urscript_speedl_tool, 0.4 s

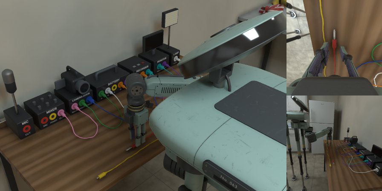R -25 862 996, 0 100 1, -69 0 72, 34. Base. Camera 905, 0 55 83, 100 0 0

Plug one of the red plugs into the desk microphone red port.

speedl(in_tool([-0.001, 0.001, 0.047, 0.00, 0.00, 0.01]), a=5)
rq_move(209)
set_base([0.000, 0.000, 0.000])
